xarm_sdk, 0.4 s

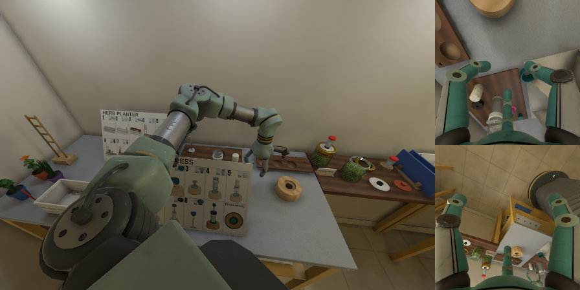R 447 -443 344, 0 0 -100, -53 85 0, 142, tips 0 -82 147, 71 41 147, -71 41 147. L 553 258 143, -4 -4 -100, -60 -80 5, 67, tips 0 42 147, 36 -20 147, -36 -21 147. Base. Head 44 40. Camera 89 60 673, 54 54 -65, 70 -71 0
right.set_servo_cartesian([446.7, -442.8, 344.1, -179.8, 0.1, -147.7])
right.set_gripper_position(850)
right.move_thumb(0.0, -81.8, 146.7)
right.move_index(70.7, 40.8, 146.7)
right.move_middle(-70.7, 40.8, 146.7)
left.set_servo_cartesian([552.8, 257.7, 142.6, 177.0, 0.6, -37.2])
left.set_gripper_position(402)
left.move_thumb(0.0, 41.6, 147.0)
left.move_index(36.1, -20.5, 147.0)
left.move_middle(-36.1, -20.9, 147.0)
base.move(0.0, 0.0, 0.0)
head.move(44.5, 39.9)

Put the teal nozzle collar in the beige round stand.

right.set_servo_cartesian([446.7, -442.7, 344.1, -179.7, 0.0, -147.7])
right.move_index(70.7, 40.8, 146.8)
left.set_servo_cartesian([495.2, 287.3, 107.1, 171.3, 0.4, -48.5])
left.set_gripper_position(420)
left.move_thumb(0.0, 42.9, 146.9)
left.move_index(37.6, -21.1, 146.8)
left.move_middle(-37.5, -21.9, 146.9)
base.move(-0.1, 0.1, 0.0)
